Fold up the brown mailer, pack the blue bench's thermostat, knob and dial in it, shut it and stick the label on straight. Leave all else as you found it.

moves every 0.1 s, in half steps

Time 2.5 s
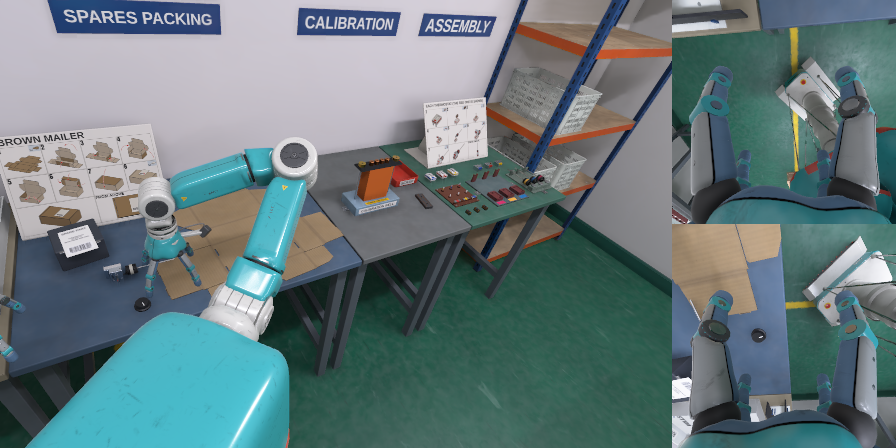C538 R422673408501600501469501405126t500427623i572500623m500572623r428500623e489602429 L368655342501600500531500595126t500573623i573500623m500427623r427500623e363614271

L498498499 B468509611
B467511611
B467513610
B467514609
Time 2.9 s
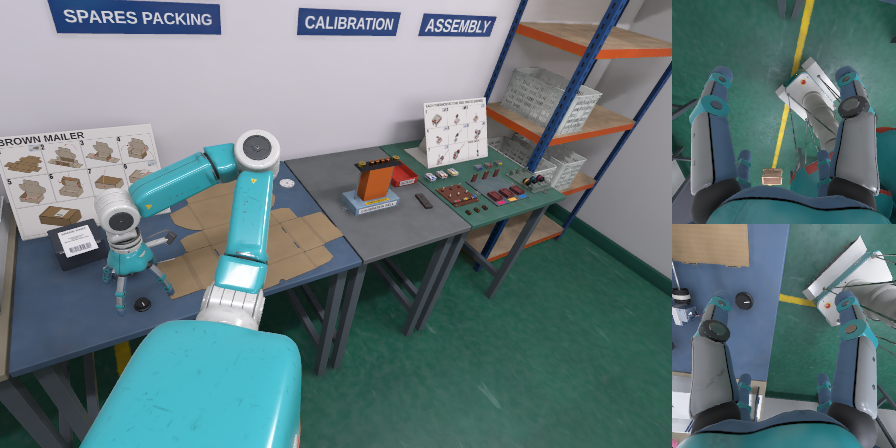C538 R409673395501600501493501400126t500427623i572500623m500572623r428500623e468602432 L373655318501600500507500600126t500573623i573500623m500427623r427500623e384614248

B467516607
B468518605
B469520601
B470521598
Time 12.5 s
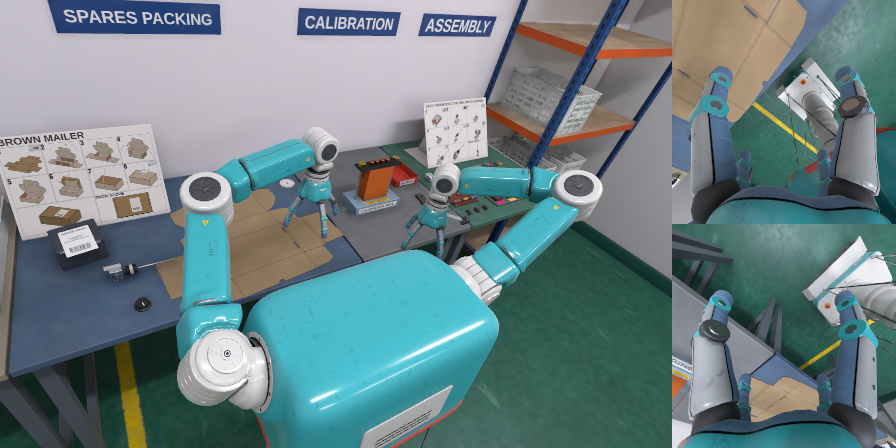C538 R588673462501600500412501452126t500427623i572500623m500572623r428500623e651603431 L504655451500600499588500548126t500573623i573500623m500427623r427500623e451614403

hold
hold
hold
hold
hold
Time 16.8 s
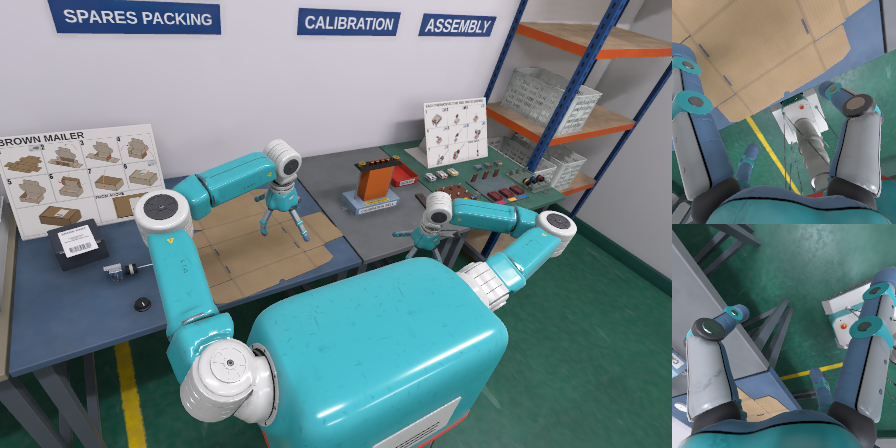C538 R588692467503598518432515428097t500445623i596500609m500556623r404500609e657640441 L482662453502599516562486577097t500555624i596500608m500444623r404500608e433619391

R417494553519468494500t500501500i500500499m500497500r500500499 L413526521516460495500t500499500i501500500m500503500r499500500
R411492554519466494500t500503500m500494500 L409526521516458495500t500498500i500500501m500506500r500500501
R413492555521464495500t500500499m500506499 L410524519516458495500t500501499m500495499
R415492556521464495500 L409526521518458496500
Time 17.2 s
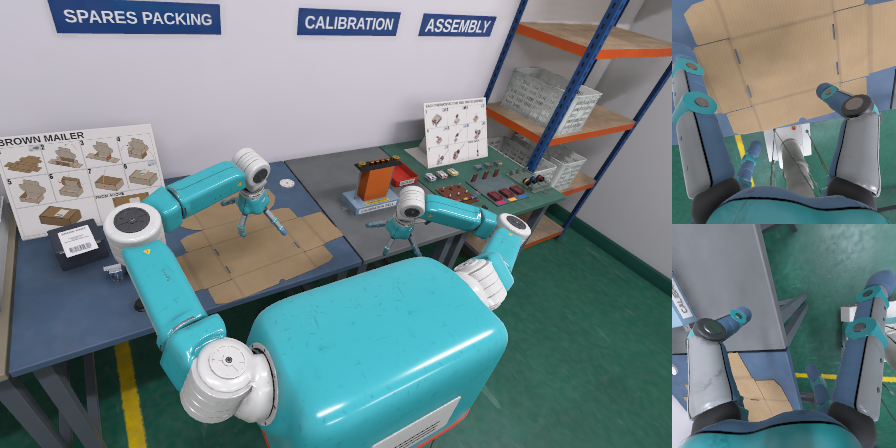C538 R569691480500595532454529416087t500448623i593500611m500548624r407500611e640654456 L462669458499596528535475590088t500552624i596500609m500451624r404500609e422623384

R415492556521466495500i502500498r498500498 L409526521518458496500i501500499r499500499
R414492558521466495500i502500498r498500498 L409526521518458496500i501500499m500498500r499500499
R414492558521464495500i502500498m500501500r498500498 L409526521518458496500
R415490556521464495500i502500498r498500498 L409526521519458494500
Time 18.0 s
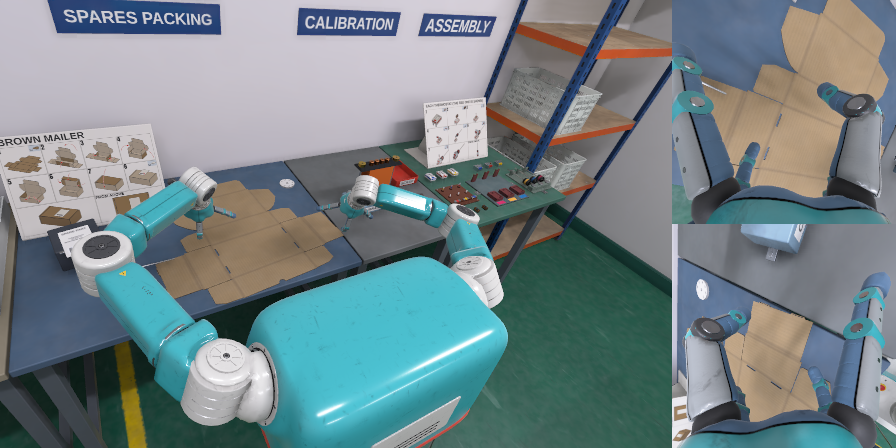C538 R530689507484582555504557418092t500447623i592500612m500553623r410500614e609658467 L421682469480587546474450583093t500553623i596500608m500447623r404500608e411634374

R415492556521464495500 L414534524513468498500
R414492558521464495500r496500497 L422542530507482499500
R414492558520464497500 L437556536504492500500
R414494558520468497500 L455562537
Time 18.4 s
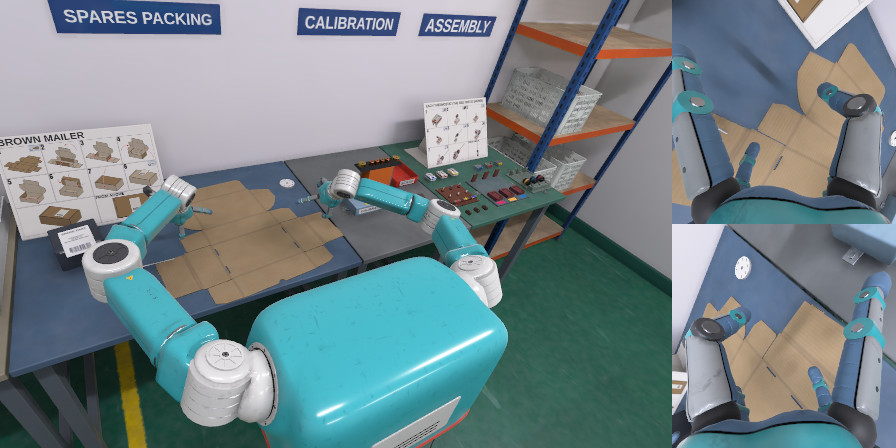C538 R511688520471574561528567431092t500447623i592500612m500553623r409500613e595657469 L403692476474584548460446573093t500553623i596500608m500447623r404500608e414641378

R417500560513480498500r497500497 L479540523500500500500
R422508560504492500500r497500497 L494510506
R436526559r497500497
R452542556r498500498 L501496498
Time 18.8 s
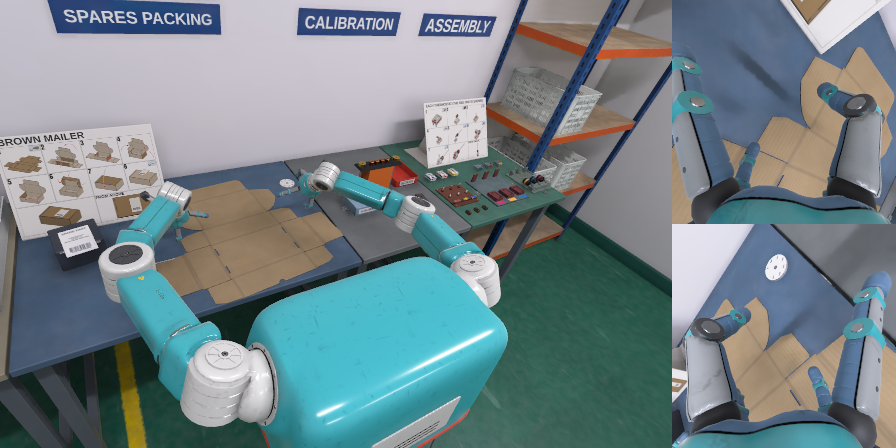C538 R494690534466571562535571438092t500447623i592500612m500553623r408500612e575655467 L400697479474584548459446573093t500553623i596500608m500447623r404500608e417644381

R474536540
R491516516
Rr496500496
hold
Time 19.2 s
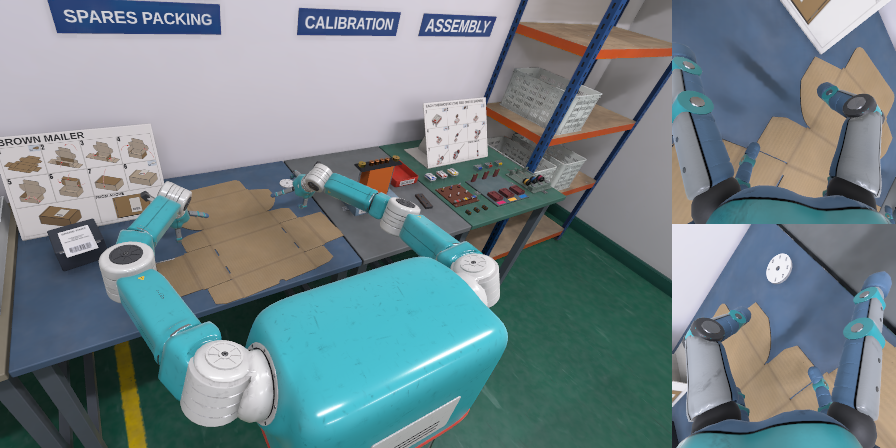C538 R490695540466571562534571438092t500447623i592500612m500553623r408500613e566655464 L400697479474584548460446574093t500553623i596500608m500447623r404500608e417644381

R501498498
hold
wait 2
R501496498 L501496498
R502494496 L502494496
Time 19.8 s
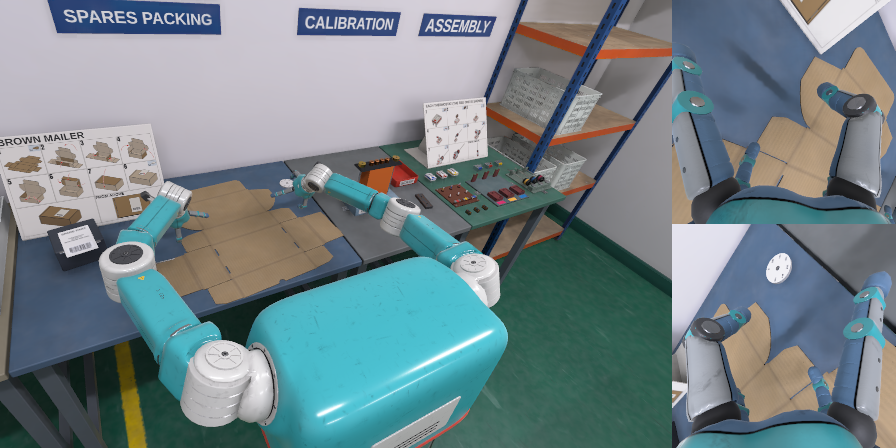C538 R490695540466571562534571438092t500447623i592500612m500553623r408500612e566655464 L400697479474584548460446574093t500553623i596500608m500447623r404500608e417644381

hold
hold
hold
R502528501 L502530501
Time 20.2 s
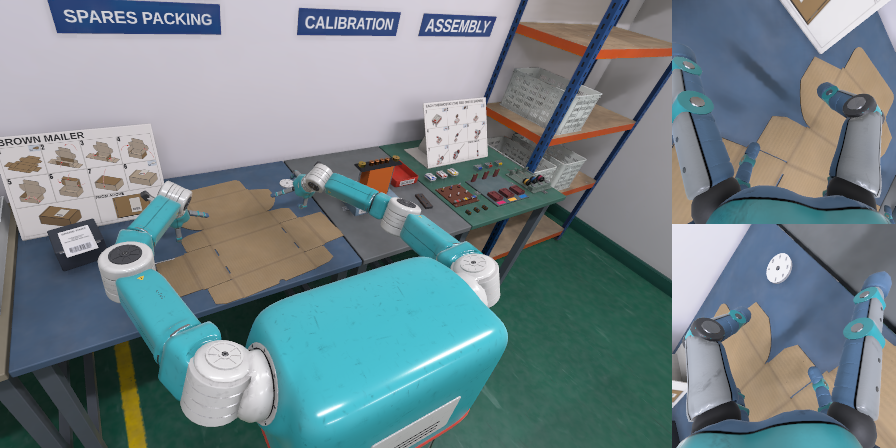C538 R490695539466571562534571438092t500447623i592500612m500553623r408500612e567655464 L400697479474584548460446573093t500553623i596500608m500447623r404500608e417644381

R501556503 L502562501
R501554503 L502558501
R502530501 L501532498
R501510498 L502512496
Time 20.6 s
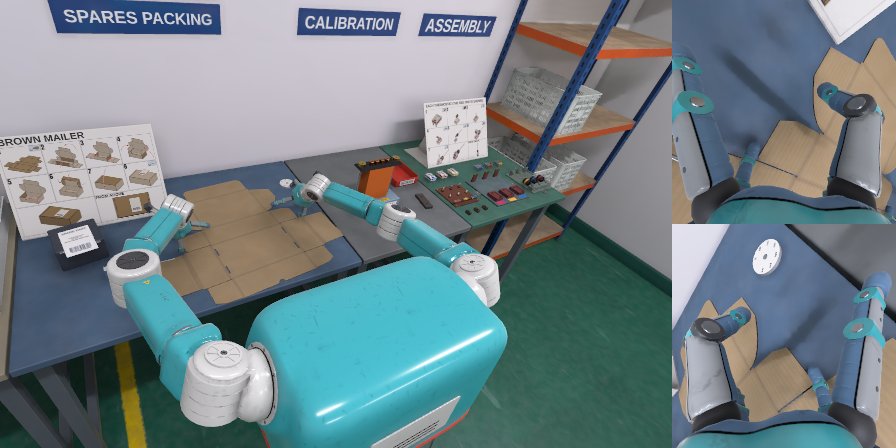C538 R490706540466571562534571438092t500447623i592500612m500552623r408500612e564660462 L401708479474584548460446574093t500553623i596500608m500447623r404500608e419650382

hold
hold
R499498490m500502500 L510500499m500498500
R500498479 L518498496
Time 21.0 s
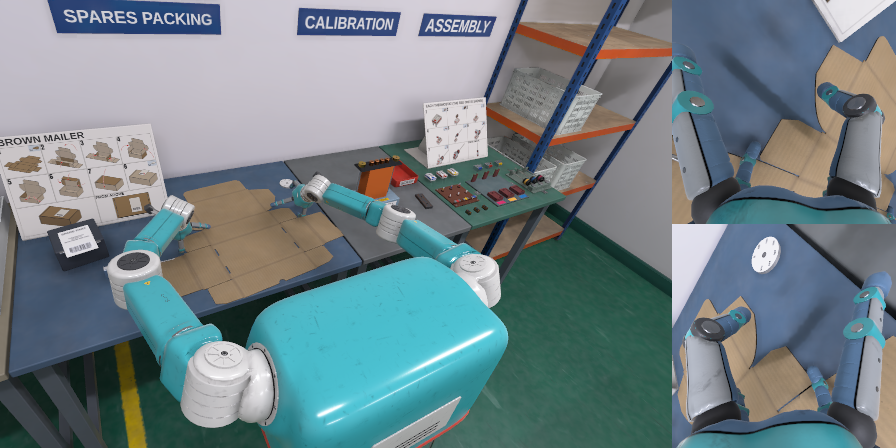C538 R490706539466571562534571438090t500447623i592500612m500551623r408500612e564660462 L401709479474584548459446574090t500553623i596500608m500450623r404500608e419650382

R508498473m500503500 L523498483m500496500
R517500464m500504500 L522498469
R525498454 L523500453
R531498447m500505500 L530500446m500495500
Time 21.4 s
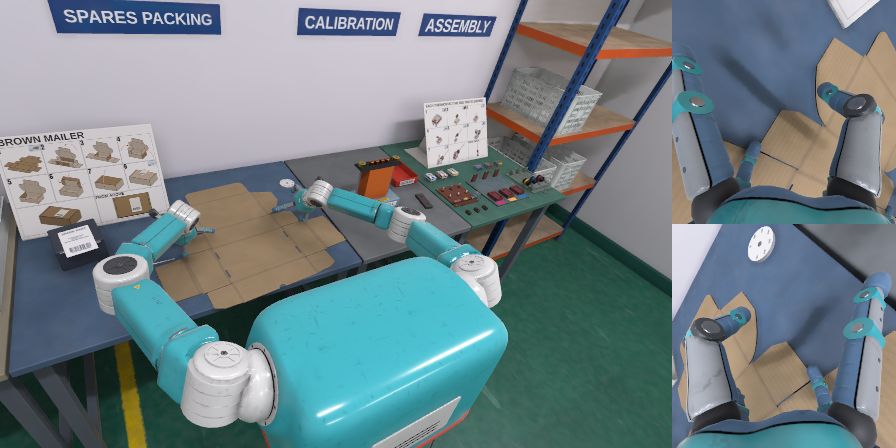C538 R493706532466571562534571438090t500447623i592500612m500551623r408500612e574663464 L406709473474584548460445573090t500553623i596500608m500450623r404500608e414649376

R533498443 L533500440m500494500
R533498440m500506500 L532500438m500493500e468488458
R532498442 L531500439e472488460
R532500442m500506500 L532500442m500492500e475490462
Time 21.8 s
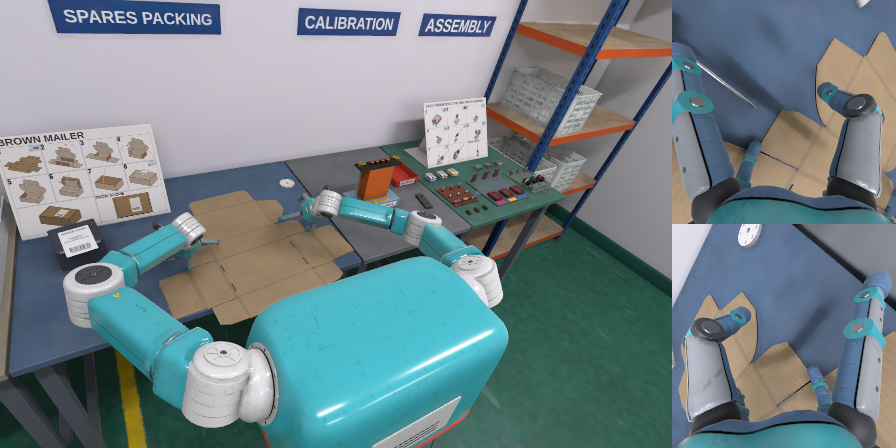C538 R500706519466570562534571438091t500447623i592500612m500552623r408500612e587666466 L413709460474584548460445573090t500553623i596500608m500449623r404500608e406647367

R533500443 L530500446
R535500444m500507500 L528500454m500491499
R539500446 L522502469
R540500451 L517502486m500491499
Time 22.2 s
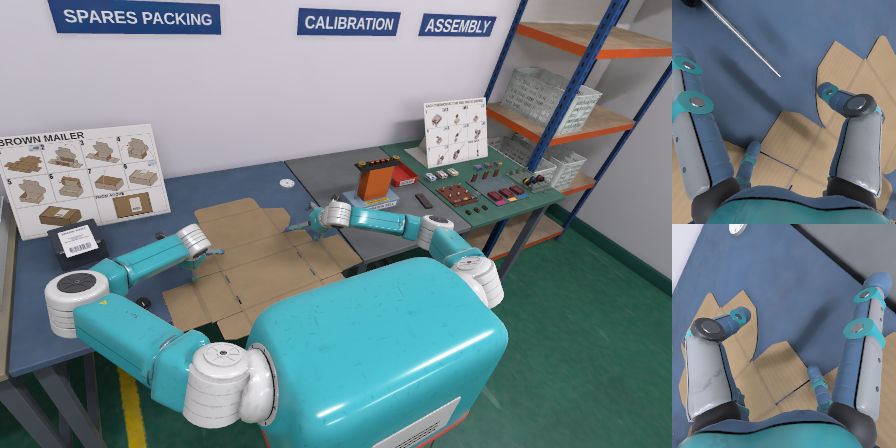C538 R508706507466571562534571438091t500447623i592500612m500551624r408500612e597668465 L419708451474584548460445573091t500553623i596500608m500449623r404500608e403646361

R534500464m500507499 L510502503
R523500478m500508499e523496499 L504500514
R512498491 L500498512m500491499
R505492503 L497494505
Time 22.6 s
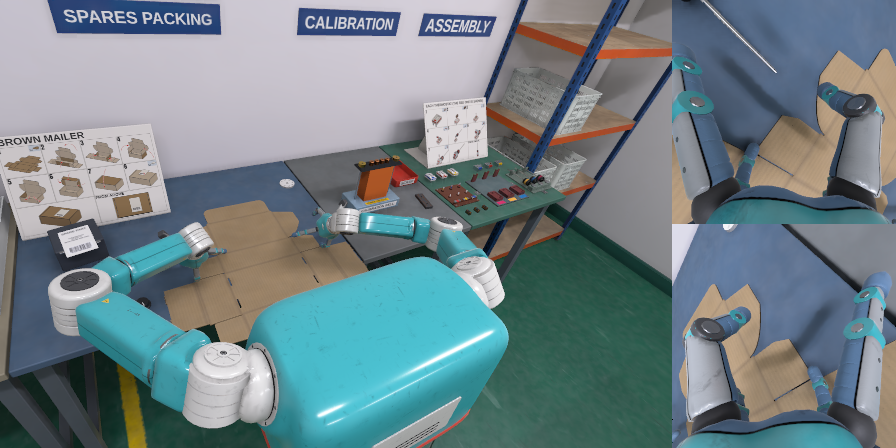C538 R513706501466571562534571438092t500447623i592500612m500553624r408500612e603668465 L420708452474584547460446574095t500553623i596500608m500445623r404500608e404646363

R505474512m500507499 L488476505
R505458512t500505500m500499499 L486458508t500502500m500494499
R499466472t500512500m500489500 L525466516496500498500m500501500
R492488427m500488500 L571488525488500493500m500504501
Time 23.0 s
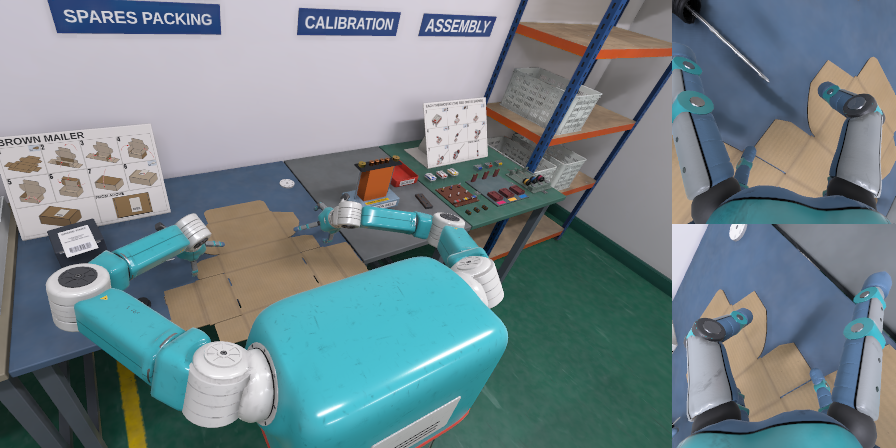C538 R513700500466571562534571438090t500451623i592500612m500554623r408500612e603665466 L420703454475585546459447574102t500554623i596500608m500439622r404500608e405643365

R492502407493500496500m500487500 L591500529477500488500m500505501
R491500404488500493500m500494500 L593500530470500484500m500504501
R489498403486500492500m500495500 L593498530468500483500
R490500401484500491500m500498500 L593498530467500482500
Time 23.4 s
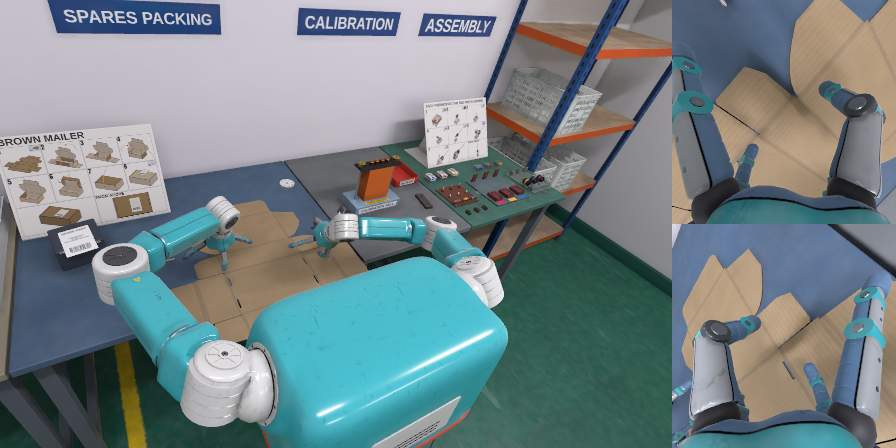C538 R511701482468575558536566434072t500459623i592500612m500544623r408500612e597669465 L438704460483594530455465582098t500555623i596500608m500444623r404500608e417644381

R490502401484500491500t500508499i503500498m500487499r497500497e452494501 L593502530467500482500
R489502403484500491500t500501500i504500497m500497500r496500496e447468510 L588510527468500483500
R489500403486500492500t500508499i503500498m500488498r497500497e441454511 L572534523474500486500
R489500403486500492500t500497501i502500498m500503501e437450507 L550558516481500489500
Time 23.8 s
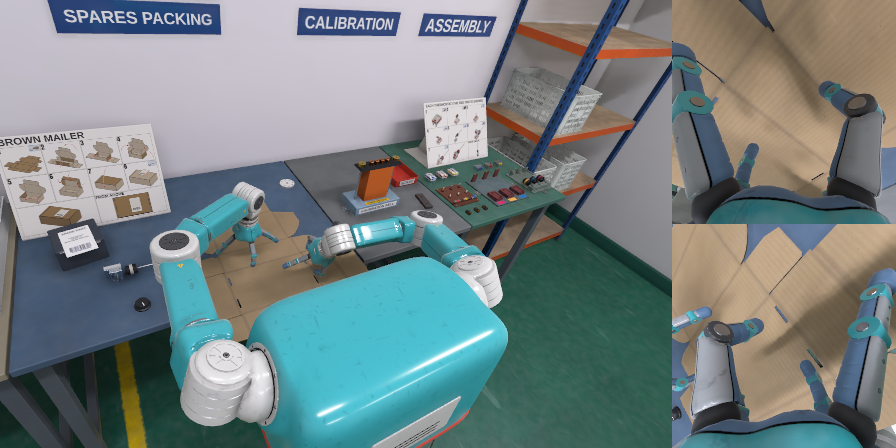C538 R509702458474584547540554426061t500463623i595500610m500537623r408500612e586664466 L459707466497600504452495588097t500555623i596500608m500445623r404500608e438647396

R491500404484500491500e435460499 L524556506
R492502402484500491500e432460495 L506538501
R490502401484500491500m500503500e426458489 L498518499
R490504406484500491500e427464483 L499516497500500500500m500502501
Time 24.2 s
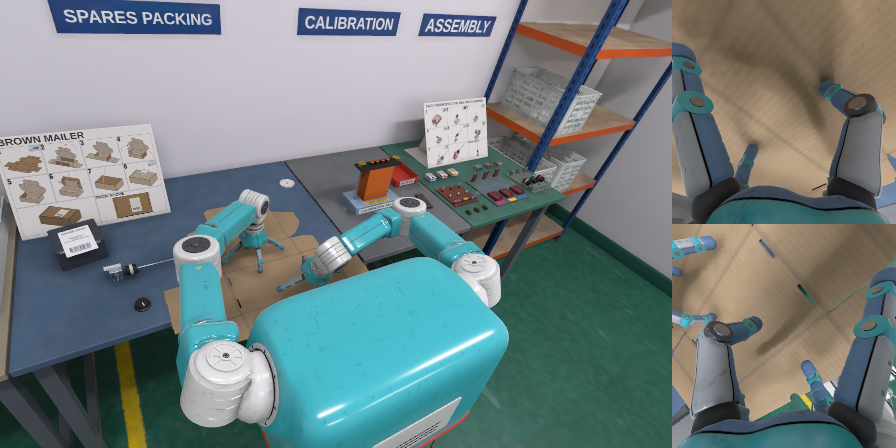C538 R507703436479590538543543421065t500461623i596500609m500539624r408500613e570654465 L463715467500600499452501588098t500555623i596500608m500444622r404500608e445651398

R491516413489500494500e431482476 L498516499
R493524425495500497500e444506474
R494518456
R497506485 Lm500502502
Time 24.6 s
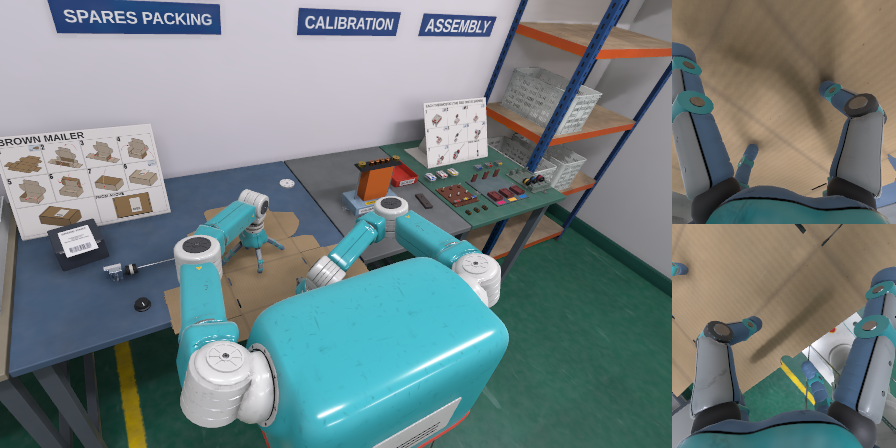C538 R505707421482592533544538419066t500460623i596500609m500540623r408500613e558654460 L463715467501600499452501588098t500555623i596500608m500444622r404500608e445651398

hold
Lt500500501
Lm500503502
hold
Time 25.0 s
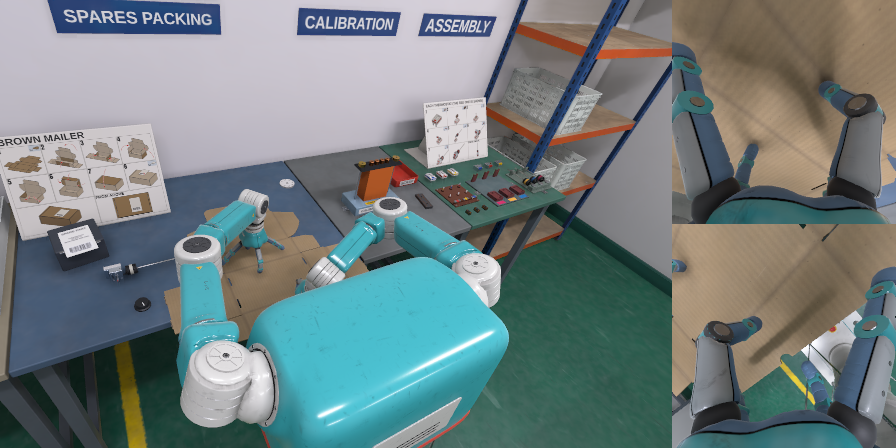C538 R505707420482593533544538419066t500460623i596500609m500540623r408500613e558654460 L463715467501600499452501588097t500555623i596500608m500444623r404500608e445651398

hold
hold
R499500502 Lm500503502
R498500504
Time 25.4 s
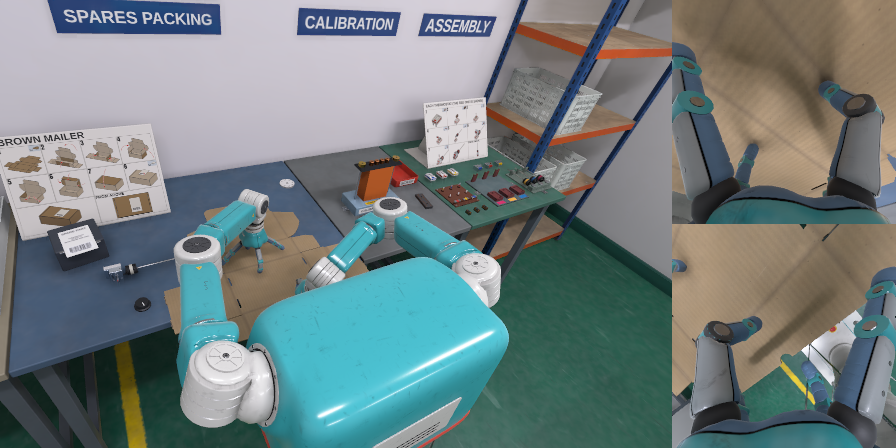C538 R505707420482593533544538419066t500460623i596500609m500540623r408500613e558654460 L463715467501600499452501588097t500555623i596500608m500444623r404500608e445651398

hold
Lm500504502
hold
Lm500504501
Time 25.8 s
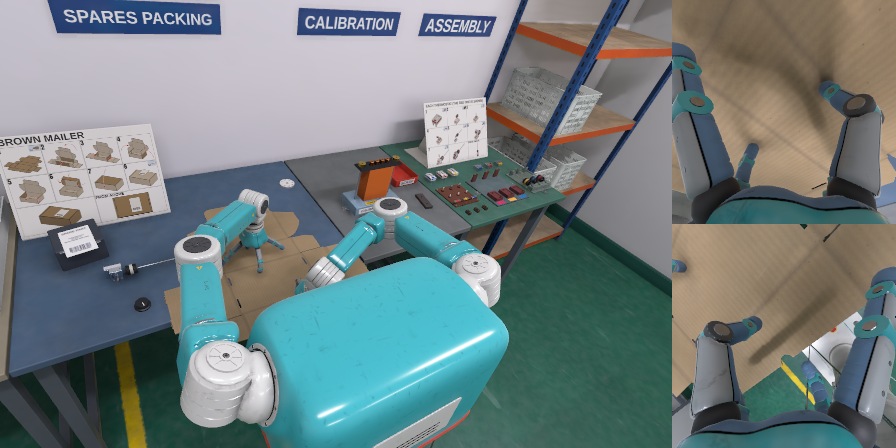C538 R505707421482593533544538419066t500460623i596500609m500540623r408500613e558654460 L463714467501600499452501588097t500555624i596500608m500444623r404500608e445651398

R499516502 L498518499t500497500i499500501m500506501r501500501
R496548503 L498522499t500493500i496500504m500511500r504500504
R490554515 Lt500489500i495500504m500515500r505500504
R478526536 Lt500491500i495500504m500514501r505500504
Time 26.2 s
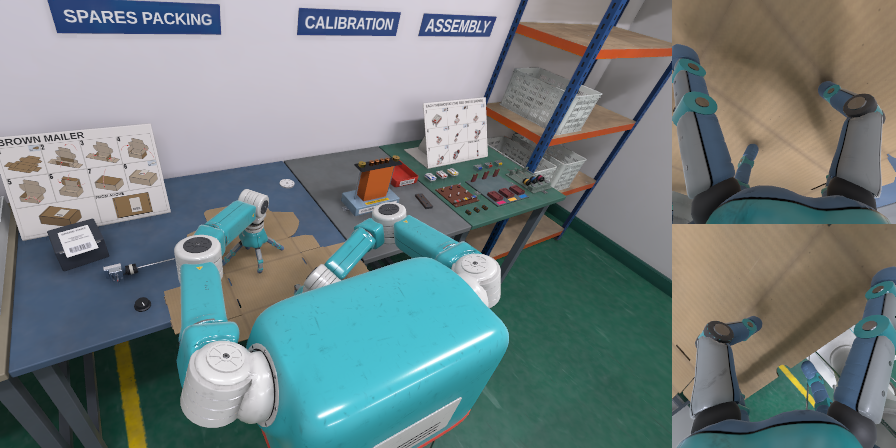C538 R504715422482593533544538419066t500460623i596500609m500540623r408500613e559658460 L463715467501600499452501588097t500554623i594500611m500444622r406500611e445651398

R477490542498500499500 Lt500493500i495500504m500512501r505500504
R486460529495500497500 Lt500496500i495500504m500509501r505500504
R489444521491500495500m500498500 Lt500497500i495500504m500507501r505500504
R484436530488500493500m500494500 Lt500498500i497500502m500506501r503500502
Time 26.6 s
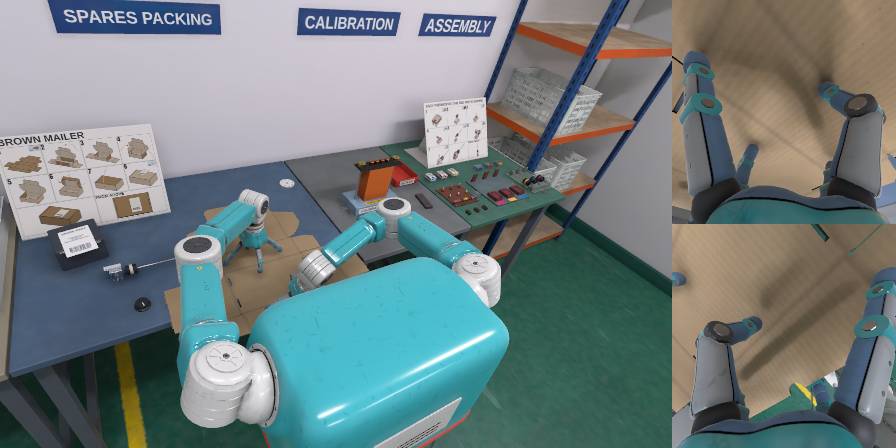C538 R501709428484594529545534417073t500460623i596500609m500546623r408500613e561654462 L463715467501600499452501588096t500554623i588500615m500445622r412500615e445651398

R477442542484500491500m500491500 Lt500499501i501500499m500504502r499500499
R472454551484500491500m500488500 L498522499i503500497m500502502r497500497
R468468558486502492500m500486500
R467478560488502493500m500485500 Lt500499500i503500497r497500497
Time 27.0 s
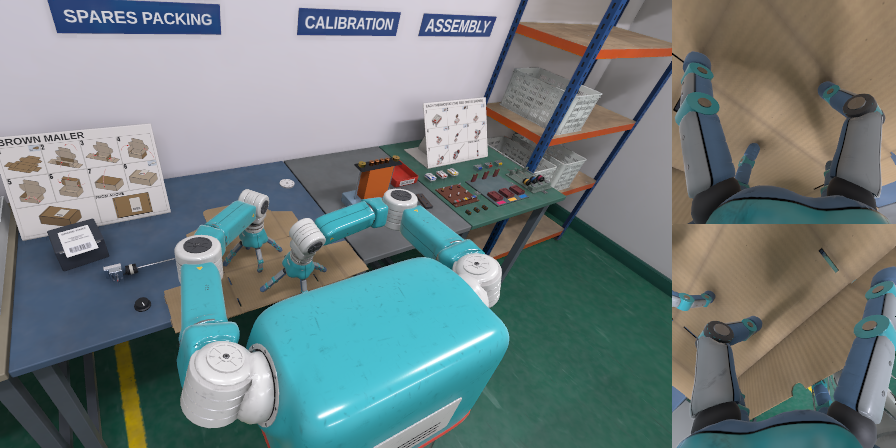C538 R496700437490598518547521414074t500460623i596500609m500548623r408500613e563648464 L463715467500600499452501588094t500554623i589500614m500447622r411500614e445651398

R466490561m500483499 Li503500498m500500501r497500498
R466504561498500499500m500483499 Li503500498r497500498
R470516554504500502500m500484498 L498520499502500501500i503500498r497500498
R477522542511500506500m500486498 Lt500500501
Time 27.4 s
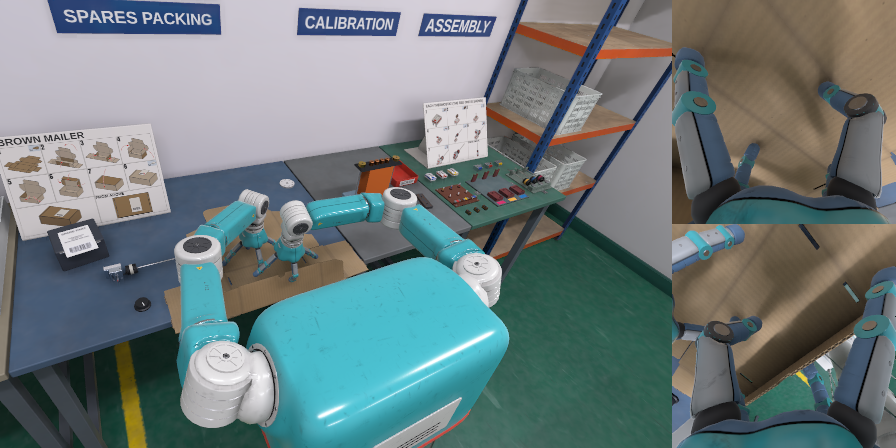C538 R489700449492598516547518414067t500460623i596500609m500540624r408500613e562647463 L463715467501600500452501588094t500554623i592500612m500446621r408500612e445651398

R486518526512500507500 L499520497m500500502
R494506511 Li501500499r499500499
R504492493 Li501500499r499500499
R514478474498502499500m500489498
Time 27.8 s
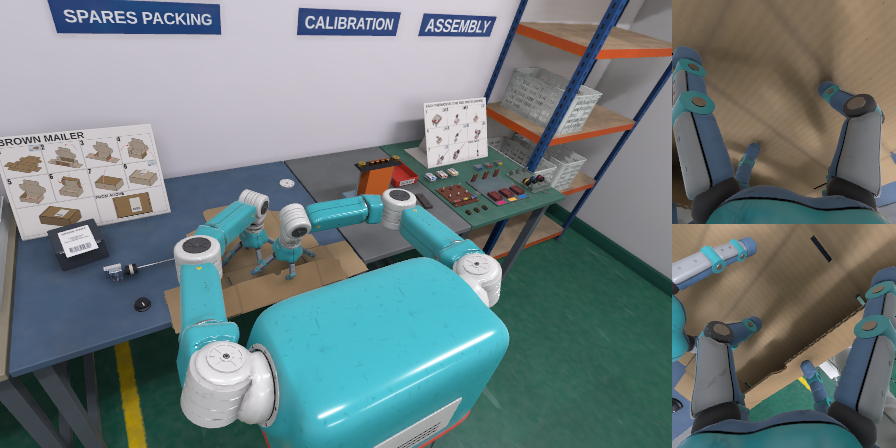C538 R488702451489597520547523415063t500460623i596500609m500536623r408500613e562648463 L463715467501600500452500588094t500554623i593500611m500447622r407500611e445651398

R530476450493502496500
R541488429491500495500m500495499
R541478433m500499500
R530444462m500502500 Li501500500r499500500
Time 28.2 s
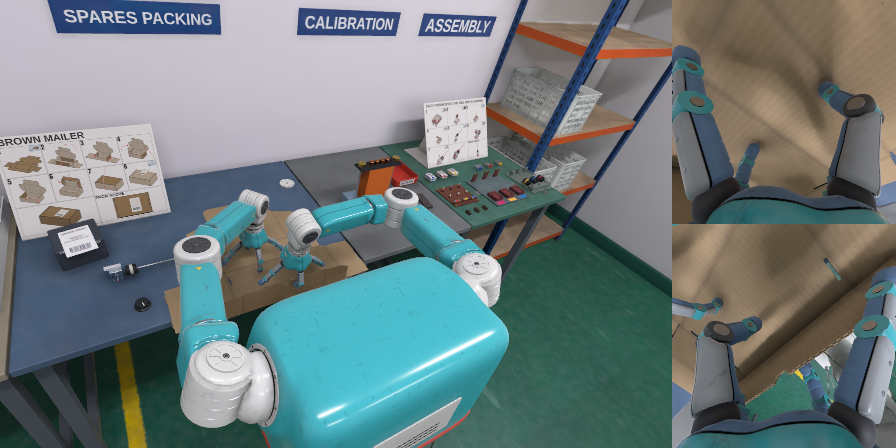C538 R496697438491598516547518414056t500460623i596500609m500530622r408500613e563647464 L463715467500600500452500588094t500554623i594500610m500447622r406500610e445651398

R533434502500494500500m500505501 L497508496
R551460537502484501500m500507501 L495484493t500501500i501500499m500498502r499500499
R562486561505468503500m500508501 L495468484501496503500t500505500i501500499m500493501r499500499
R562498570508450507500 L500462470502488501500t500510500m500489500
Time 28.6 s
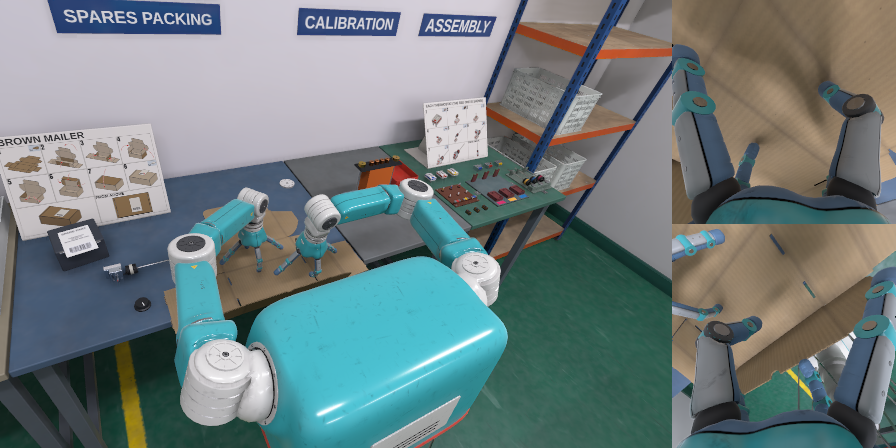C538 R506688444488598516557521421062t500460623i596500609m500536623r408500613e576642469 L462712466500600499451501587097t500555624i595500610m500445624r405500610e441649397

R545506577510438508500 L504474459500484500500
R519514586511436508500 L504488455498482499500
R500518591512436511500 L505496453498482499500
R495516593512434511500 L507500449498482499500
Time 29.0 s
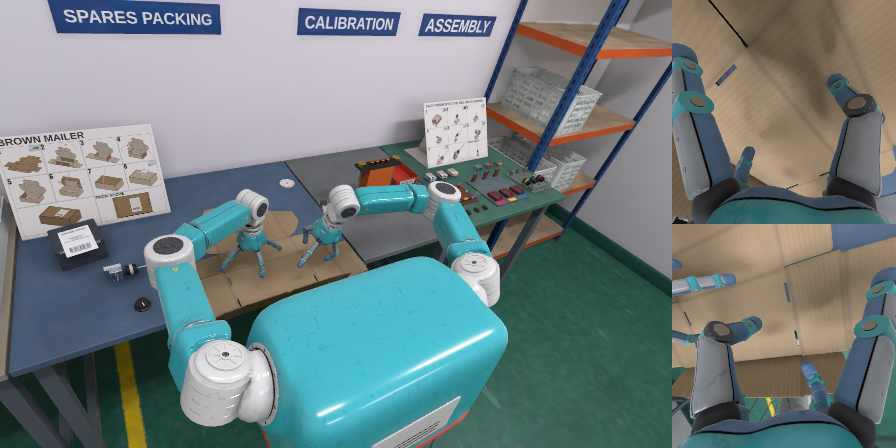C538 R511691463474595514585530457065t500460623i596500609m500539623r408500613e595644471 L463709456500600499440501580115t500564624i596500609m500436623r404500609e432648392

R495516593513434509500 L507500449498482499500
R493518592511434508500 L507500449498482499500
R493518592513434509500 L507500449498482499500
R495516593513434509500 L506500451498482499500
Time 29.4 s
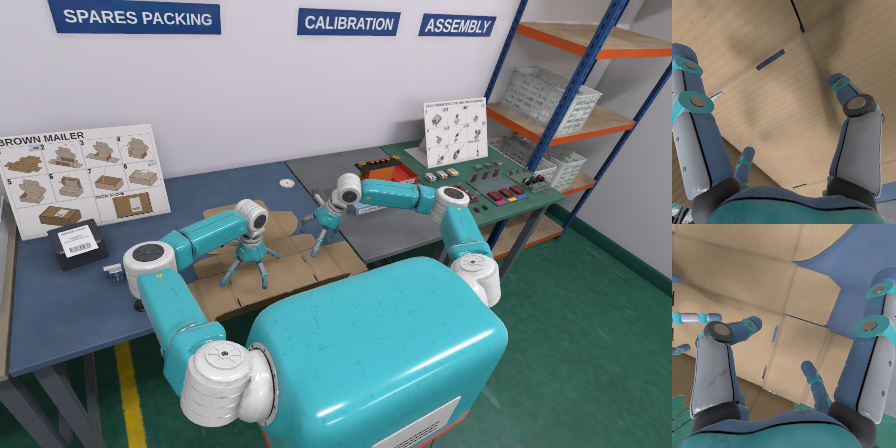C538 R509695484462592506592538505066t500460623i596500609m500539623r408500613e601647470 L465709445501600498430502571115t500565624i596500609m500436623r404500609e424649387

R495526584513436509500 L505498462498486499500
R494542570513436509500
R496540548510450508500
R499520522504474505500 L501498498
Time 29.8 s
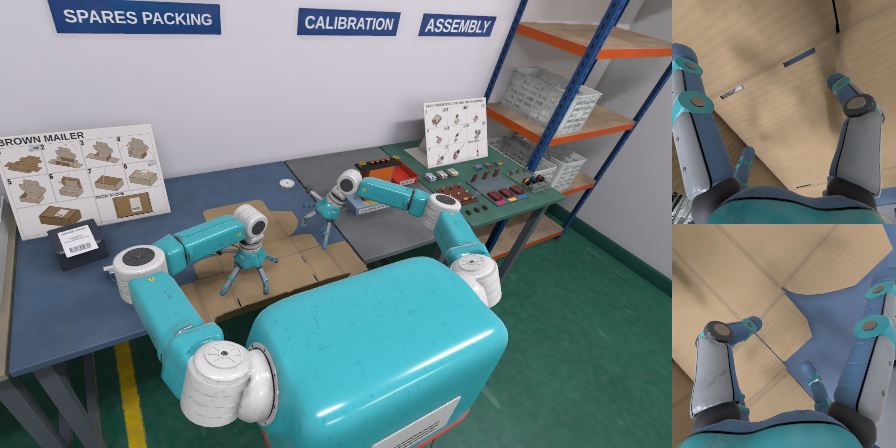C538 R508703499456589494578542546066t500460623i596500609m500539623r408500613e596653470 L465709441501600497425503566115t500565624i596500609m500436623r404500609e421649384

R502502505
hold
hold
hold
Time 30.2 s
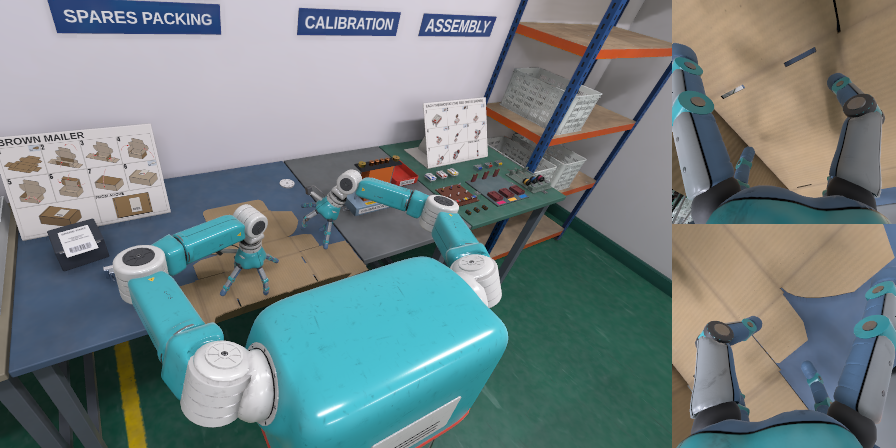C538 R508704500455589493576542549066t500460623i596500609m500539623r408500613e595653470 L465709440501600497425503566115t500565624i596500609m500436623r404500609e421649384

hold
hold
hold
R502496496
hold
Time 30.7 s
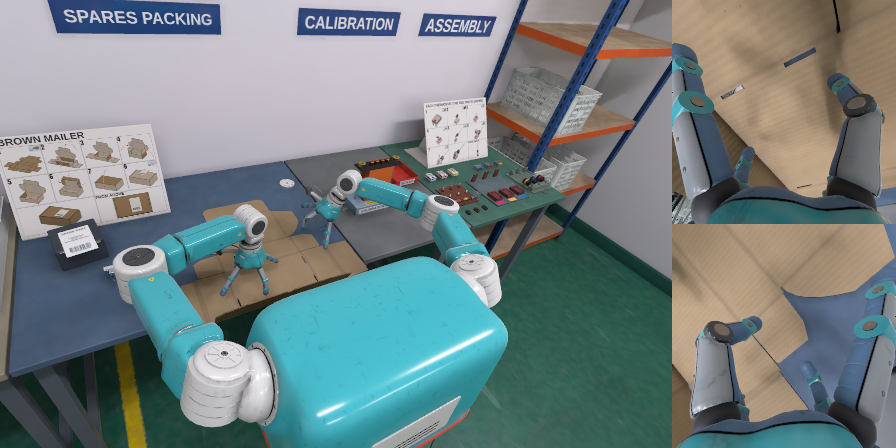C538 R508704500455589493576542549066t500460623i596500609m500539623r408500613e596653470 L465709440502600497425503567115t500565624i596500609m500436623r404500609e421649384

hold
hold
R497510496505498503500 L505514496505498503500
R496520495511498506500 L508530490511498506500
R497518496 L508526490514498508500
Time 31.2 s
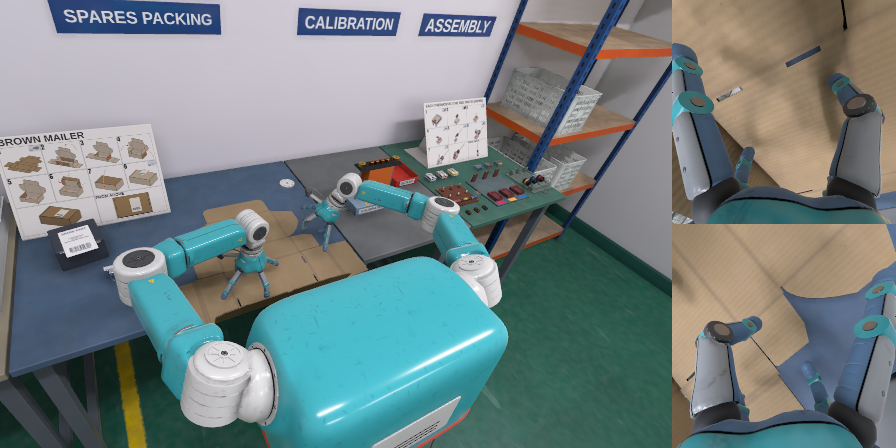C538 R508706499454589496575542552066t500460623i596500609m500539623r408500613e597655469 L466713440499600501425499566115t500565624i596500609m500436623r404500609e421651384

R499510497504500502500 L504514493519500511500
L503506495523500512500
R495500497 L503506495521500511500
R472496485 L502508496514500508500
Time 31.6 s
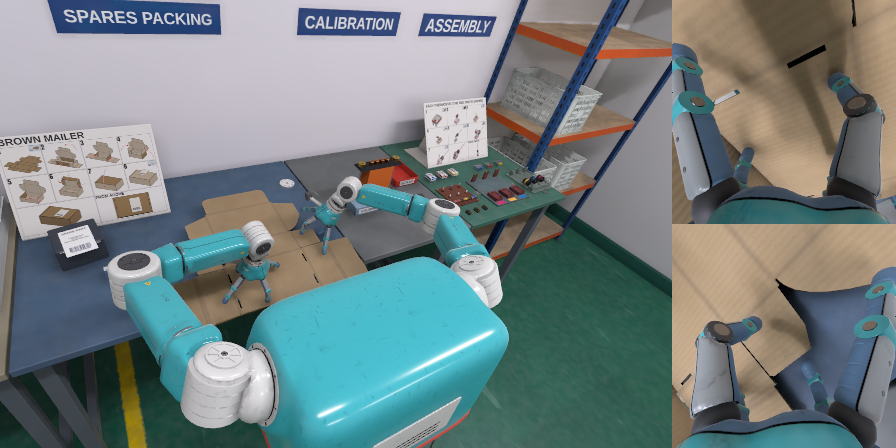C538 R507708499453588497575541552066t500460623i596500609m500539623r408500613e597656469 L467713439492598516425483564117t500565623i596500609m500435622r404500609e419650382

R451492473498500499500
R460482481496500495500 Lt500500499m500501501
R482472495492500489500 L500510500499500502500
R488472498491502484500 L499512502490500497500
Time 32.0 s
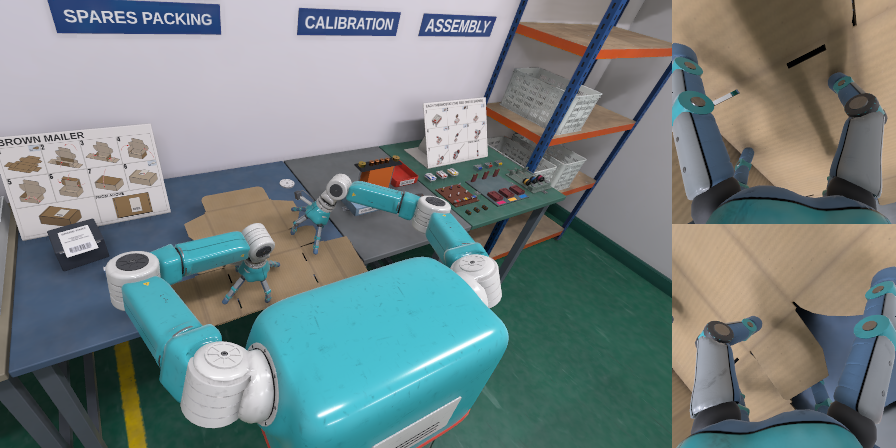C538 R500705495457590495576540551068t500460623i596500609m500541623r408500613e589654469 L467713439491598518426482564117t500565623i596500609m500435623r404500609e419650381

R481478494494502478500 L498516504481500492500
R471486491501502478500 L496518503474500488500t500499501
R467492489509502480500t500504500m500499500r495500496 L496520503471500486500m500501502
R466488484511502481500t500508498i499500501m500489498r496500497 L498518499481500492500
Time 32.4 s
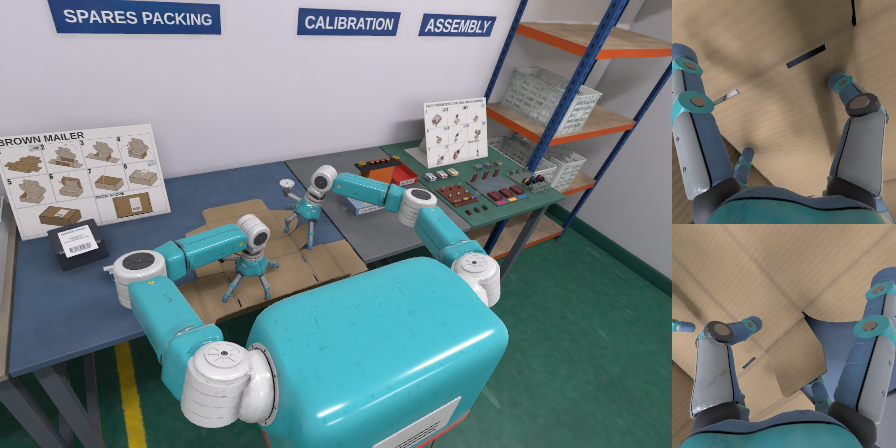C538 R494702494471596495583528549067t500461623i596500609m500542623r408500612e576649468 L466715440500600500425501566117t500565623i596500609m500435623r404500609e421652384

R463480480509502484500t500516496i495500504m500476494r499500499 L501514498495500497500t500499501
R459484475506502489500t500522492m500465488r503500502 L500514496m500501500
R458494473t500520492i495500504m500468487r506500504 Lt500497501
R461502472500500500500t500509496i495500504m500484493r505500504 Lt500492502i499500501m500507502r501500501
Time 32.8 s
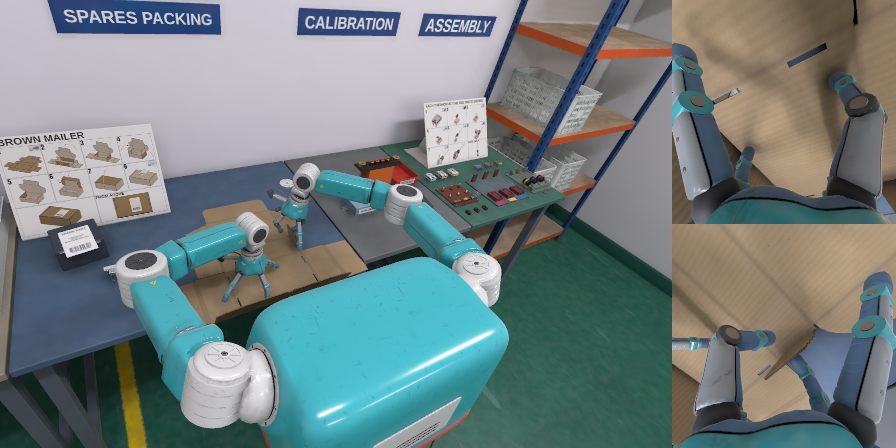C538 R486700489479598500585518549019t500482617i592500612m500514615r409500613e565645465 L466715440501600499425502566118t500566623i596500609m500435624r404500609e422652384

R464510469497498505500t500489506i505500496m500513508r495500496 Lt500487502i495500504m500515502r505500504
R471518473493498512500t500487508m500523512 Lm500516503
R480524478490498518500i506500495m500527512 Li495500504m500515502r505500504
R483530481489498521500m500520506r497500497 Lt500489502i495500504m500513502r505500504
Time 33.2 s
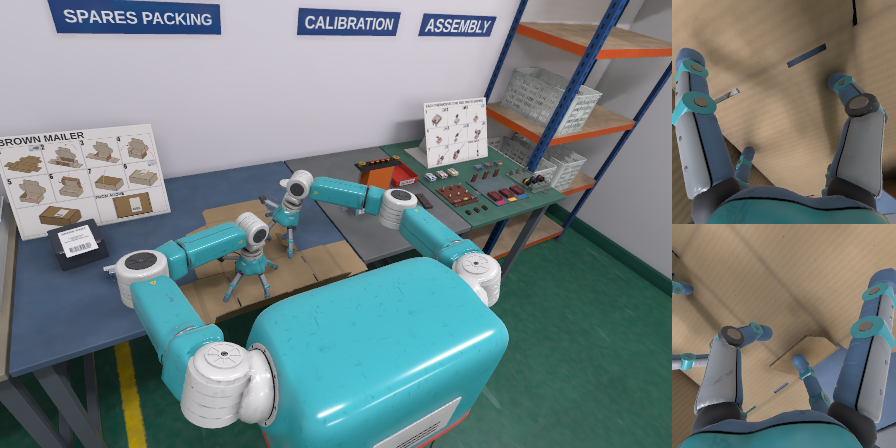C538 R479704483471596495583527549041t500473623i596500609m500527623r405500610e563649463 L466715440501600499425502566116t500565623i591500612m500435624r409500612e422652384

R485534485489498521500m500513502 Lt500491502i495500504m500511502r505500504
R489534492491498516500m500507501 Lt500493502i494500504m500508502r506500504
R493532496495498509500m500503500 Lt500494501i494500504m500506501r506500504
R495526497497500505500m500500501 Lt500496501i497500502m500504501r503500502
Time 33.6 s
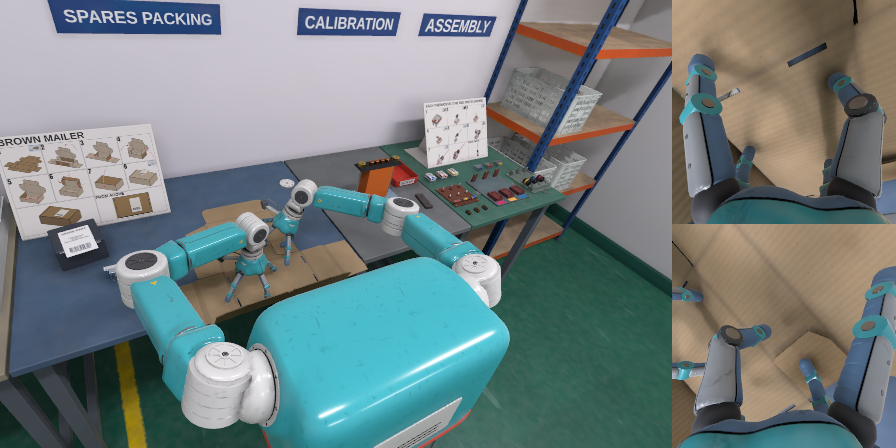C538 R477709481461591490578539548049t500473623i596500608m500534623r404500609e566655463 L466715440501600499424502565115t500565623i585500617m500437624r415500617e422652384

R496516495499500502500m500501502 Lm500502501
R504488500502500492500m500501503 Lt500497501i503500498r497500498
R518460505508502481500m500500503 Li505500497m500501500r495500497
R539448521514504474500m500498501 L501516498t500498501i506500496m500501500r494500496
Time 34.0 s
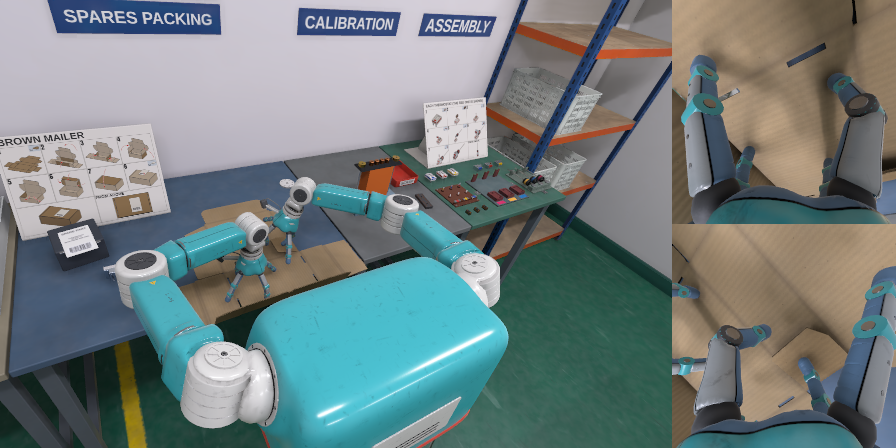C538 R479706482467594493581532549048t500472623i596500608m500534625r404500608e565651464 L466715440501600499424502565115t500565623i586500616m500436624r414500616e422652384

R554458530517504468500t500504500m500493499 Li505500496m500501500r495500496
R548480529505510471500t500505500m500489498 Li505500496r495500496
R538498526493518476500t500505500m500489498
R531506522487522477500t500505500m500491499 Lt500499500i505500496r495500496
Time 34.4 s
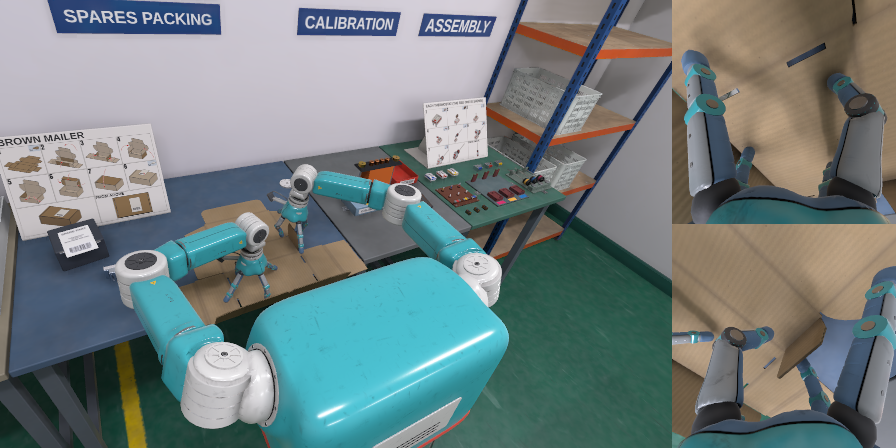C538 R490701488488599498590512543035t500477623i596500608m500525624r404500608e564645464 L466715440501600499424501565115t500564623i591500613m500436623r409500613e422652384

R528504520488520480500t500508497i498500501m500487495r501500501
R517502511492514486500t500502500i499500500m500497499r499500500
Ri501500500 Li501500499m500501501r499500499
R502500501m500503502
